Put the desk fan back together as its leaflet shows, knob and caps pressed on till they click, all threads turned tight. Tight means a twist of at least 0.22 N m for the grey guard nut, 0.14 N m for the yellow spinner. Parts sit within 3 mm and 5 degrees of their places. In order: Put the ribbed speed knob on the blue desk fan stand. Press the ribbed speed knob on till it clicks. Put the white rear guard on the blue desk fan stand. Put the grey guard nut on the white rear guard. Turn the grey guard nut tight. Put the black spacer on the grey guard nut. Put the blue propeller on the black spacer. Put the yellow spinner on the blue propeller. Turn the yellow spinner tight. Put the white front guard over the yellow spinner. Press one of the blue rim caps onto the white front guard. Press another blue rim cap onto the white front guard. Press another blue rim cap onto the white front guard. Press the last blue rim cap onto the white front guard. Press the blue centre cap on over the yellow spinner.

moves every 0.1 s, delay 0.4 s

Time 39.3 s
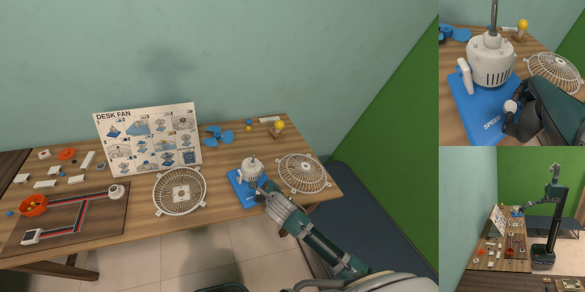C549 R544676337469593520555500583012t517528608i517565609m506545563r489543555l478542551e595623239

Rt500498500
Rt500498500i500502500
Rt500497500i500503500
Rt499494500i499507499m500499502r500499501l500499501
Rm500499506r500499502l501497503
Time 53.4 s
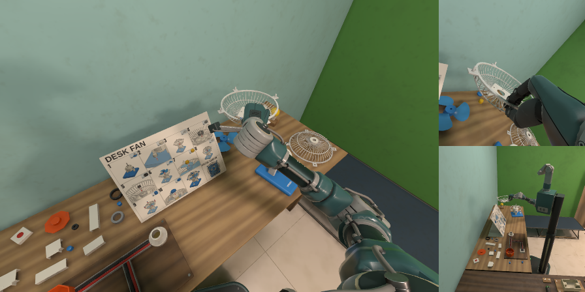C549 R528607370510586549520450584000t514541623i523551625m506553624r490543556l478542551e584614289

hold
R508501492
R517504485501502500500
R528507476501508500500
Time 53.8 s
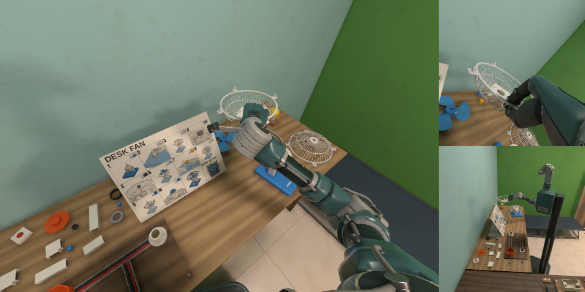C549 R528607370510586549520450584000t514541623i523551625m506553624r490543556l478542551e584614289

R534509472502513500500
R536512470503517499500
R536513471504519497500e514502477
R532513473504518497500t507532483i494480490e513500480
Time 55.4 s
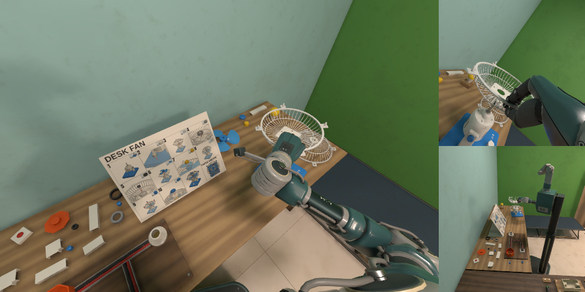C549 R556618349530583548549444567000t515541623i525550625m507553624r490543556l478542551e599614268

R499524498
R499519498
R499514499
R499507499
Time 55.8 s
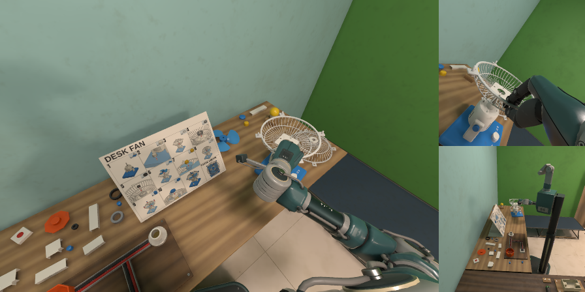C549 R557629349527585546550447568000t515541623i525550625m507553624r490543556l478542551e600615263

hold
hold
hold
R498500497501501501500
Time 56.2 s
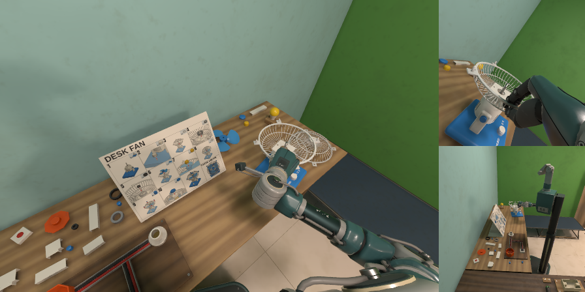C549 R557637348527584546550447568000t515541623i525550625m507553624r490543556l478542551e600616261

R497501496501502501500
R497503497
R498503498
R499504499
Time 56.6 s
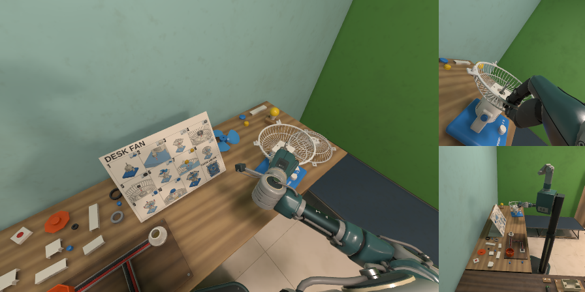C549 R557637348527585546550447568000t515541623i525550625m507553624r490543556l478542551e600616261

R499503499t507532483i493480489m498480486
R499502499
hold
R499500498500500500500
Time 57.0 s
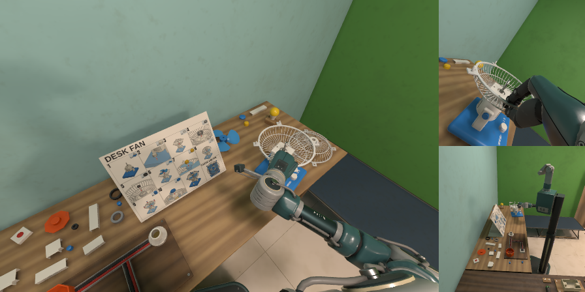C549 R557639348527585546552447567000t515541623i525550625m507553624r490543556l478542551e599618260

hold
hold
R499502499
R500505500
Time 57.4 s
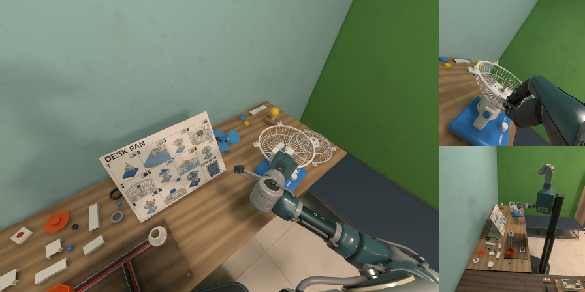C549 R557639348527585546552447567000t515541623i524550625m506553624r490543556l478542551e599618260

R500507500
R500506499
R499503499
R499501499
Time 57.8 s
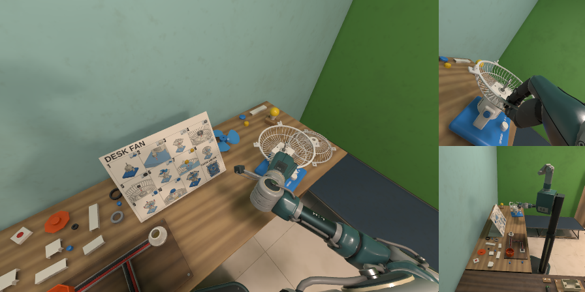C549 R557640348527585546552447567000t515541623i524550625m506553624r490543556l478542551e599618260

hold
hold
hold
R501499498500499500500
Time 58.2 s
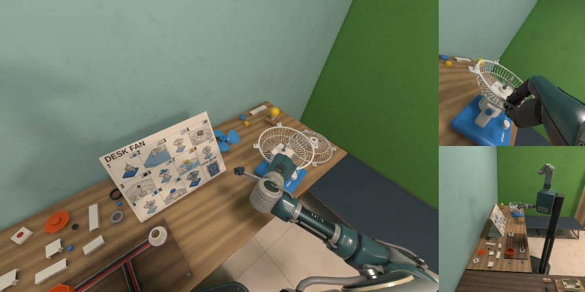C549 R557642348527585546552447567000t515541623i524550625m506553624r490543556l478542551e598618259

R502499498500497500500
R502499498
hold
hold
hold
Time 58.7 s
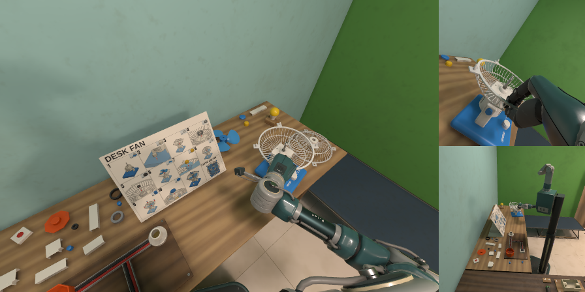C549 R557643348526585546550447568000t515541623i524550625m506553624r490543556l478542551e600617258

Rt504517493i497489495m499489494
Rt499500500i500499500m500499500
Rt500499500i500501500m500501500
Rt500499500i500502500m501502500
Rt501499499i500502499m500502499
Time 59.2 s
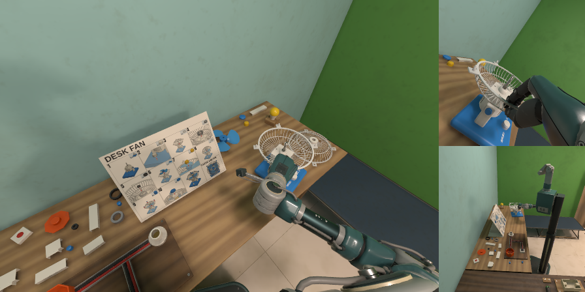C549 R558643348525585546550448569000t515540623i524550625m505553624r490543556l478542551e600617258

Rt501498499i500502499m500502499
Rt501491500i500512500m500509500r500498504l500499503
Rt500486501i500516500m500513501
Rt500490501i499512500m501510501r500498507l501498506
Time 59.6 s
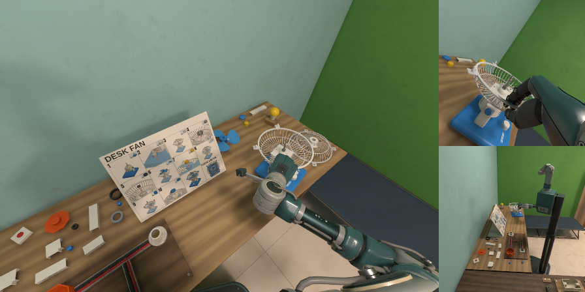C549 R558642348525585547550447569002t514538623i525553625m506556625r490543556l478542551e600617258

Rt500495501r500500504l500499503
Rr500500504l500500503
Rl500500502
R499497497t500495500i500505500m500505500r500500502
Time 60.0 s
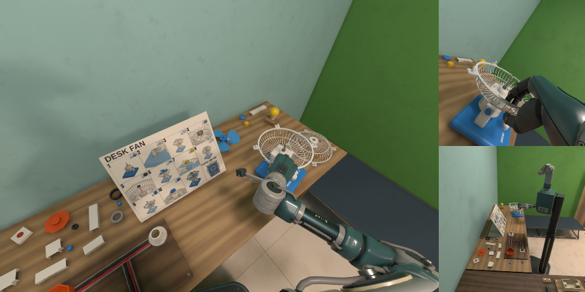C549 R558642348525585547550447569028t515526624i524568625m506568625r490541562l478540556e600617258

R498491495t500494500i500506500m500506500r500500502l501500502
R496485493e504495503
R495480491t500498500r500499501l501500501
R493477490
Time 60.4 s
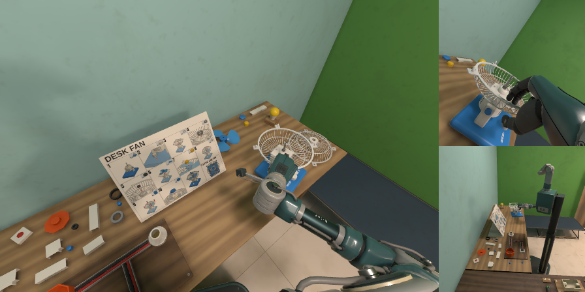C549 R557642348525585547550447569031t515524624i524570625m507570625r490541564l478539558e600617258

R492474488
R493478489
R497488494
R499496498
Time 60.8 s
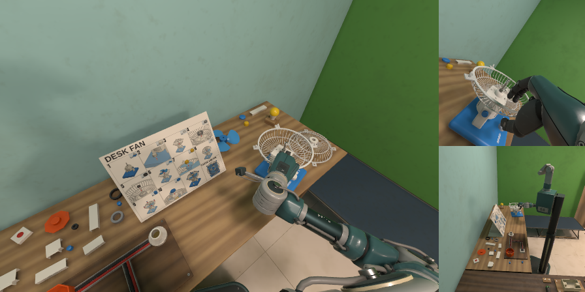C549 R556634344525585547550447569040t515519624i524574625m507574625r490540566l479539559e601616259

hold
hold
R488503500500499500500t500497500i500503500m500503500
R476506501499498501500t500492500i500508500m500508500
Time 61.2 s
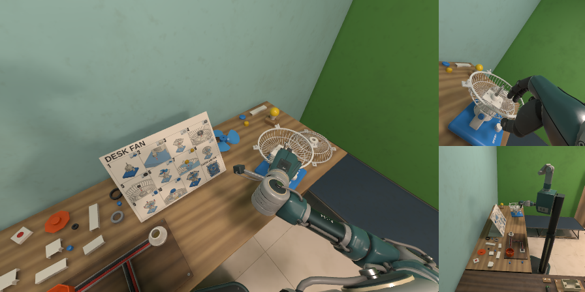C549 R555629342525585546550447569040t515519624i524574625m507574625r490540566l479539559e601616260

R463509501498492506500t500491500i500509500m500509500e486511506
R457510502498485511500e495504502
R453512501498480513500e501499499
R451513501499477512500
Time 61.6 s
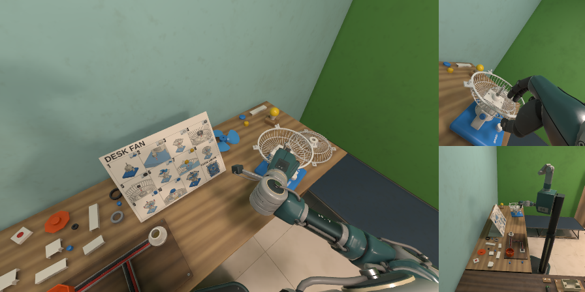C549 R550631343524585546549448570047t515516624i524578625m507578625r490540566l479539559e597619262

R449513502500476508500
R449513503501478503500
R453512503502482500500
R460510503502486499500e486506512
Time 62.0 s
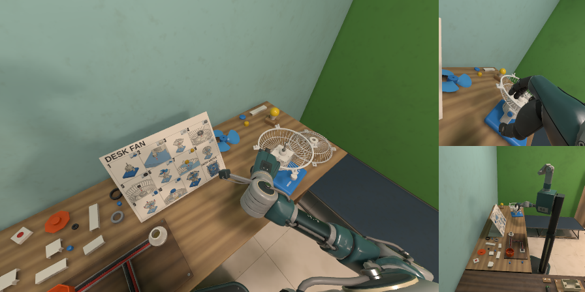C549 R529636344496588547535457583059t515510624i524584625m507584625r490540566l479539559e595620262

R469508502501491498500
R478505502501495499500
R488502501501497499500
hold
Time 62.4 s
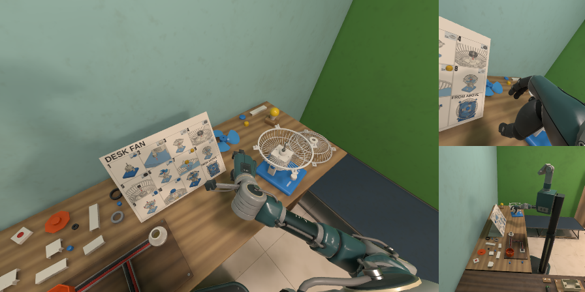C549 R512641346486588546516456588059t515510624i524584625m507584625r490540566l479539559e590624265

R500500499500500500500
hold
hold
hold
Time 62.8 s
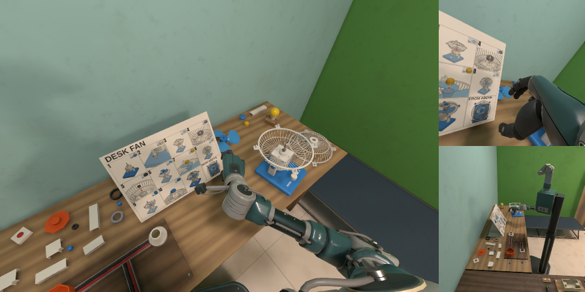C549 R507642347486587547511455588059t515510624i524584625m507584625r490540566l479539559e587625268

B500500501
B497505508
B491515522
B484527540
B478536555
B473543565
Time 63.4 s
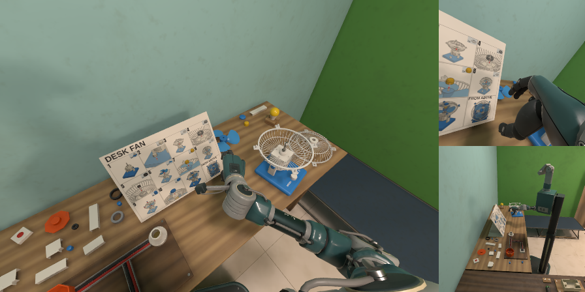C549 R507642347485587546511455589059t515510624i524584625m507584625r490540566l479539559e586625268

B470548572
B469550575
B470548574
B472544568
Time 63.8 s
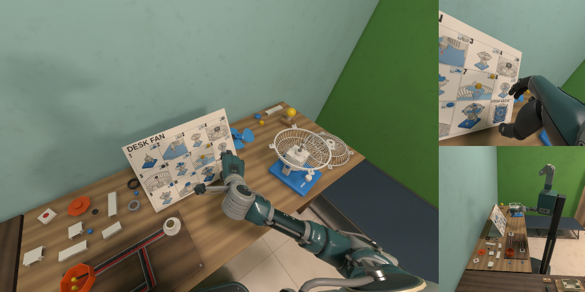C549 R506642346485587546511455589059t515510624i524584625m507584625r490540566l479539559e582625267

B476538559
B481530546
B488520531
B494509514
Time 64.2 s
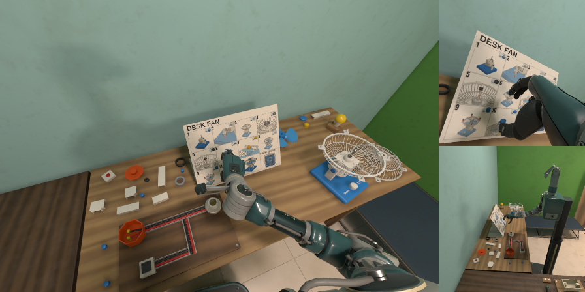C549 R507642347485587546511455589059t515510624i524584625m507584625r490540566l479539559e588625267

hold
R501500500
hold
hold
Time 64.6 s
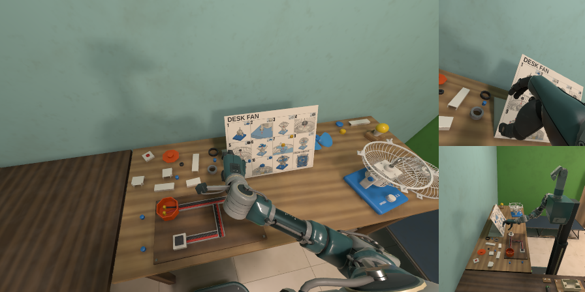C549 R508642347486587547511455588059t515510624i524584625m507584625r490540566l479539559e588625268

hold
hold
hold
hold
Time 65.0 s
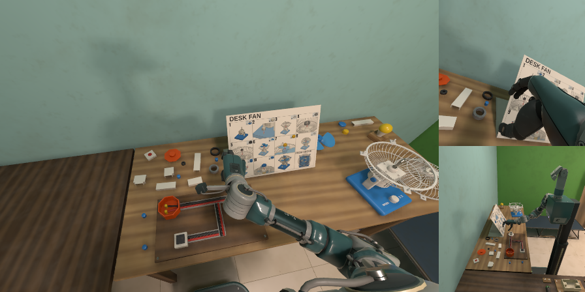C549 R507642347485587546511455589059t515510624i524584625m507584625r490540566l479539559e586625267

R494508505
R489518513
R484527524501500501500
R484530532501500502500
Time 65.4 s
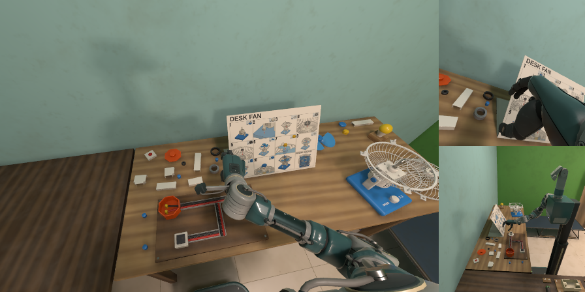C549 R507642347485587546511455589059t515510624i524584625m507584625r490540566l479539559e586625267

R485530535496500500500e478503521
R488527533488501497500
R491519527481507496500
R493513518478515498500
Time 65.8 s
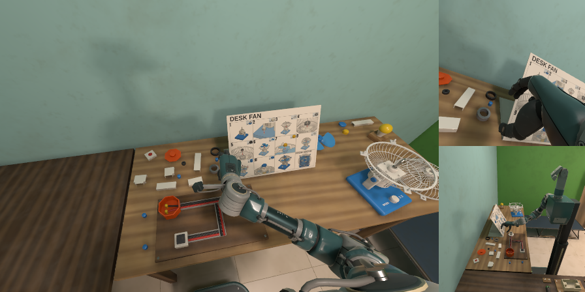C549 R502650354485587547512455588059t515510624i524584625m507584625r490540566l479539559e579628270

R495508511479522499500
R496508509481526499500
R497508508484528498500
R497509508486528498500e453492521
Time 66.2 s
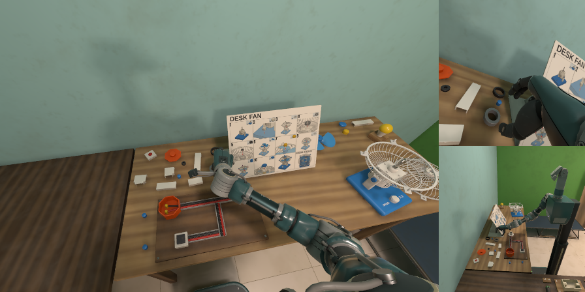C549 R498660366490595530516471594059t515510624i524584625m507584625r490540566l479539559e566628281

R498509506491527498500
R499508505495524498500
R499508503498519499500
R499507502499513499500
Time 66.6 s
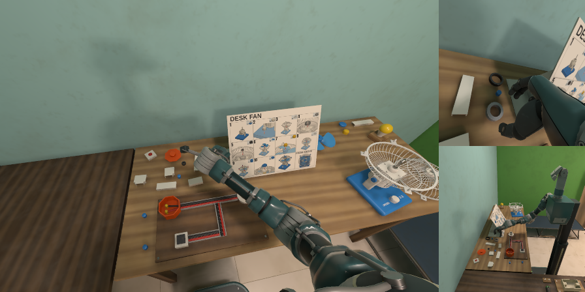C549 R497664368497600507550495587059t515510624i524584625m507584625r490540566l479539559e547628289

R499504501500507500500
hold
hold
hold
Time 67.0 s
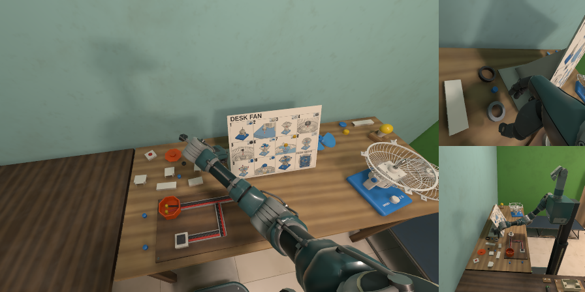C549 R497668370500600500574500568059t515510624i524584625m507584625r490540566l479539559e536625292

hold
R500500499
hold
hold
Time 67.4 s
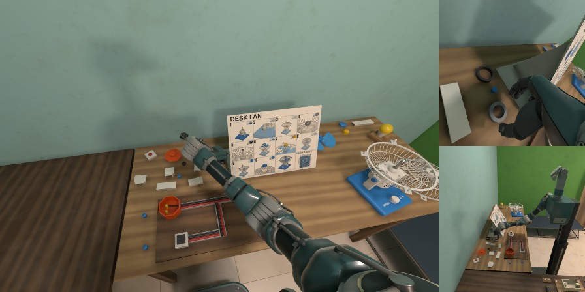C549 R497669371500600500576500565059t515510624i524584625m507584625r490540566l479539559e535625292

hold
R498512500
R497524501
R497528500
R498522499
R500516498
R500512499
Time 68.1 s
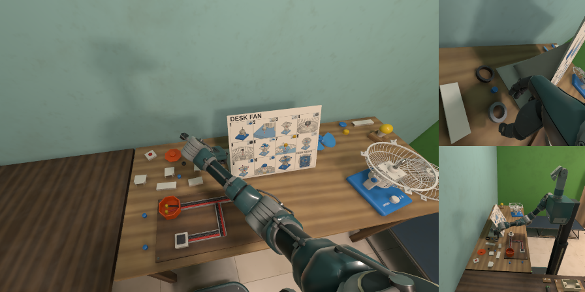C549 R497672371500600500576500565059t515510624i524584625m507584625r490540566l479539559e534625292

R500507499
hold
hold
R499504498t501502500i500499500m500500501
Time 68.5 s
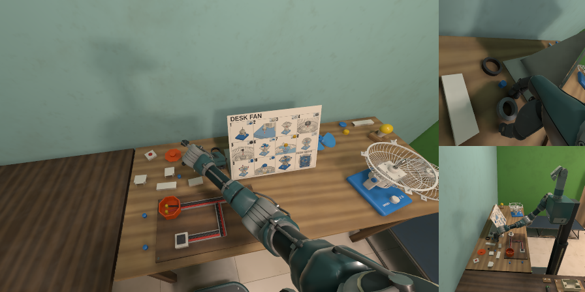C549 R496680371500600500576500565059t515510624i524584625m506584625r490540566l479539559e533626291

R498502498t501514499i500493500m500495500r500500499l500500499
R498500498t502527496i499487499m500489498r500500497l500500497
R497498498t503537492i499482498m500483497
Rt504535488i498481496m500482495r500500497l501500497
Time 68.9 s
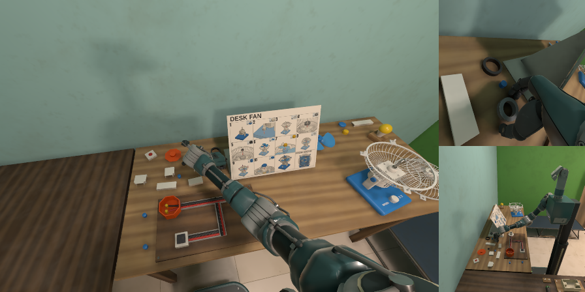C549 R496680372500600500576500565060t514509624i524584625m506583624r490540566l479539559e532625292

Ri498478495m500481495r500500497
Rt503532489r500500497l500501498
Rt503529490i498481496m499484496r500500497l500500498
Rt502525492i499485497m499488497r500500497l500500498
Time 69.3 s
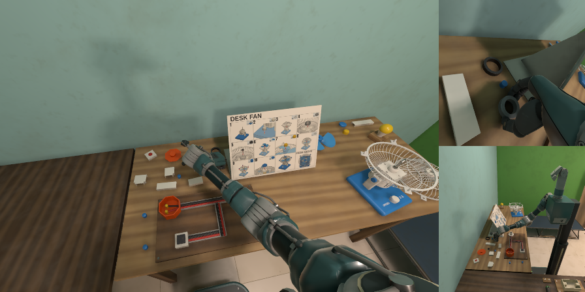C549 R496680371500600500576500565039t515523623i524577625m506577624r490540563l479539557e532625291

Rt501518496i499490499m500492499l500501498
Rt501509499i499494500m501496500r500501497l500501498
R500497499t500506499i499495500m501497500l500501498
R500493499t500505499i500496499m500498499
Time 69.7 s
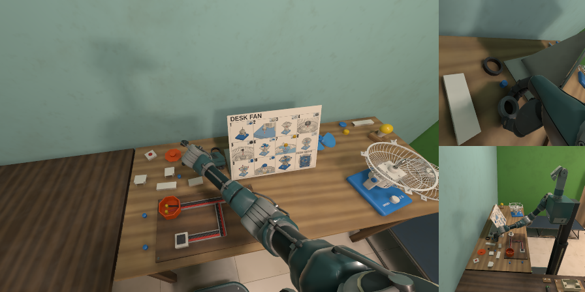C549 R496680371500600500576500565039t515522624i524576625m505575624r490540559l479540554e532626291

R500486498501499500500t501505499r499502500
R502478496501496500500t501506499e513501501
R504473494506490501500t501511498i499494499m500496499l500500501e527506495
R506473491514483503500t501517497i499491499m500493499
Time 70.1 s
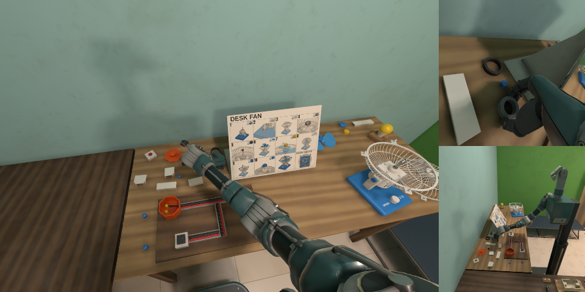C549 R496679371500600500576500565041t515520624i524576625m506576625r490541556l478541551e533626291

R506476488520479503500t502521495i499489499m500491498r500501499
R506479487523477503500t502520495l500501499
R505481488524476501500i498488498m500490498
R505482488523475499500t502517496i498489498m500491498
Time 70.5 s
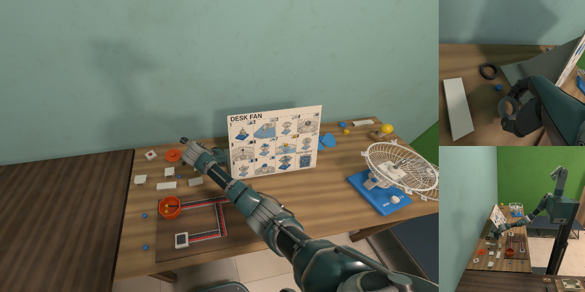C549 R497670370498600506570497572040t515521624i524576625m506576625r490542557l478541552e543628288

R506482487521474495500t502516497i498490498m500492498e553490485
R507483486517473491500t501514497m500493498e553483492
R508483486512472488500i499491499e551476498
R509482487508472485500t501513498i499492499m500494499e548470503
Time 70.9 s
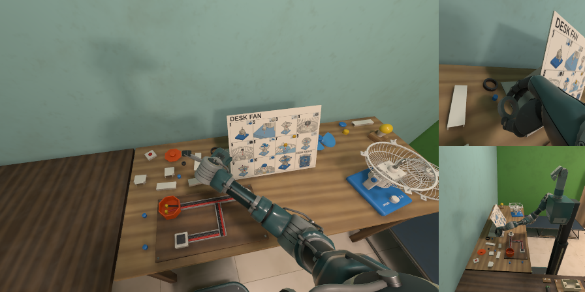C549 R499662367489593535544473585039t515522624i524576625m506575625r490543556l478542551e564631279

R510482486505472484500m500495499e546464507
R511483485503472483500t501513498i499493499
R512484484503471482500t501512498
R513484483503471482500
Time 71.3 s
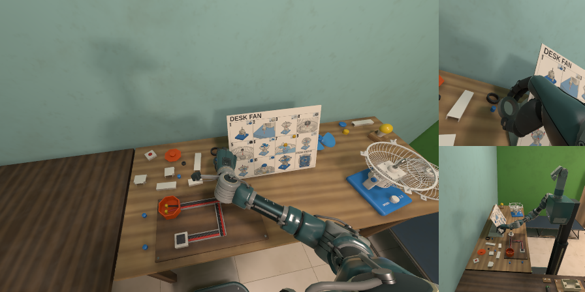C549 R502654363485586549506451587040t515521624i524576625m506575625r490543556l478542551e584622277

R514485481502473484500t501511498m500496499
R515486481502476486500i499494499
R514488483502480489500
R512490485501485492500t501510498
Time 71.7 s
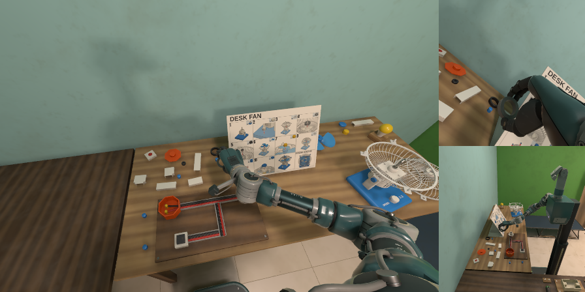C549 R507648357487587548460451577040t515520624i524576625m506575625r490543556l478542551e600605280

R508493489501491495500t501511498
Rt501508498i500495499m500497499
R500499498500499499500t501509498
Rt501510498m500496499
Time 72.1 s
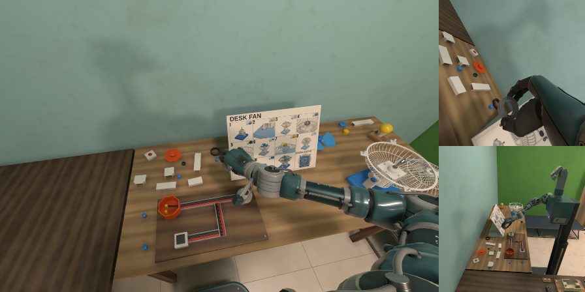C549 R513643350488587547430459558040t515520624i523576625m506575625r490543556l478542551e610590280

R499500499t501514498i499492499m500494499
Rt502520496i499489499m500492498
B499497500
Rt501517496i499490498 B498492500
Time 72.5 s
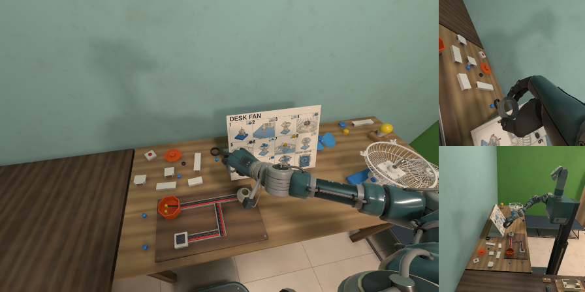C549 R515642348489588547425462554040t515520624i524576625m506575625r490543556l478542551e612588279

Rt501510498i499493499m500495499 B496485500
Rt501508499i499494499m500496499 B494479500
Rt501508499i499495499m500497499 B492474500
B490469499
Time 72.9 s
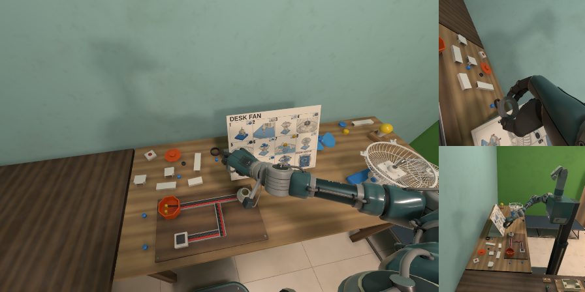C549 R515642348489588547425462554039t515521624i524576626m506575625r490543556l478542551e612588279

Rt501510498 B489464499
Rt501511498 B487459500
Rt501513497i499493499m500495499 B486456500
Rt501515497i499491499m500494499 B485452500
